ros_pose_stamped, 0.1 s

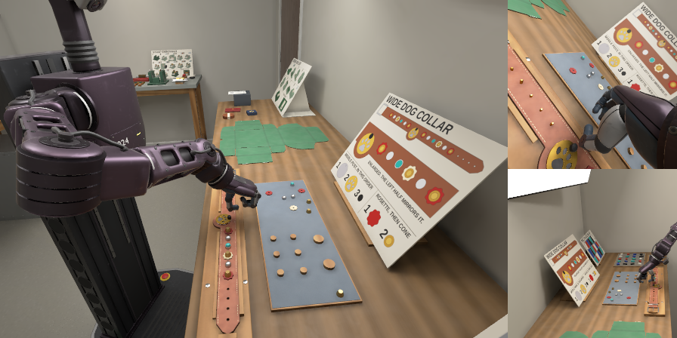R 447 -28 922, 0 0 -100, 81 59 0, 13, tips 15 21 90, 14 57 91, 6 36 62, -8 34 55, -18 33 49. Camera 642 -545 1339, -26 84 -48, 96 28 -4
pose: {position: {x: 0.4469, y: -0.0279, z: 0.9224}, orientation: {x: -0.451, y: -0.892, z: 0.002, w: 0.000}}
gripper: {position: 0.0129}
thumb: {thumb_x: 0.0145, thumb_y: 0.0214, thumb_z: 0.0899}
index: {index_x: 0.0143, index_y: 0.0573, index_z: 0.0911}
middle: {middle_x: 0.0056, middle_y: 0.0364, middle_z: 0.0615}
ring: {ring_x: -0.0082, ring_y: 0.0338, ring_z: 0.0545}
little: {little_x: -0.0177, little_y: 0.0331, little_z: 0.0491}

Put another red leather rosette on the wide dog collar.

pose: {position: {x: 0.4591, y: 0.0202, z: 0.9219}, orientation: {x: -0.420, y: -0.908, z: 0.000, w: -0.001}}
gripper: {position: 0.0132}
thumb: {thumb_x: 0.0146, thumb_y: 0.0215, thumb_z: 0.0899}
index: {index_x: 0.0146, index_y: 0.0568, index_z: 0.0909}
middle: {middle_x: 0.0056, middle_y: 0.0365, middle_z: 0.0617}
ring: {ring_x: -0.0082, ring_y: 0.0338, ring_z: 0.0553}
little: {little_x: -0.0173, little_y: 0.0331, little_z: 0.0492}
